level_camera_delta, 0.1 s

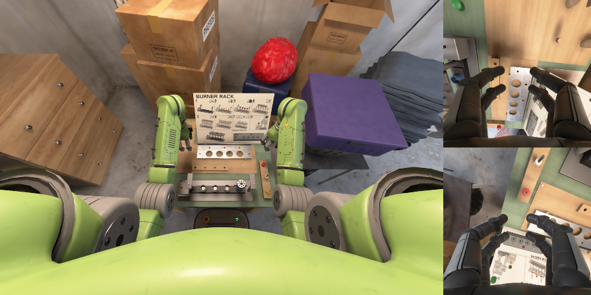R 247 649 359, 0 100 0, -94 0 -35, 30, tips 18 -23 147, 18 23 146, -18 23 146, -18 -23 147. L -174 642 367, 1 100 0, -8 0 100, 42, tips 18 29 147, 18 -29 147, -18 -29 147, -18 29 147. Base. Head 0 62. Camera 802, 0 88 47, 100 0 0

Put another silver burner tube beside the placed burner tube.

R500500500500500500499i500500500m500500500r500500500 L458506533501498501501i500500500m500500500r500500500 B500500500
